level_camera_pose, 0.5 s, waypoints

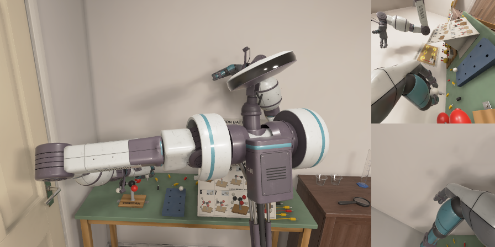R 171 215 1468, -93 38 2, 7 13 99, 119, tips 21 -14 152, 30 130 154, 6 130 155. L -211 753 1295, 8 68 73, -90 37 -24, 15, tips 21 -40 153, 35 -77 155, 8 -73 154. Base. Camera 926, 0 32 95, 100 -1 0
R543554617407538502507513599119t500500500i500500500m500500500 L447688574508568573410537476015t500500500i500500500m500500500 B500500500

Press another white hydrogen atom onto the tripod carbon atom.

L419679572497571570423544453000t504468487i496519494m499514494
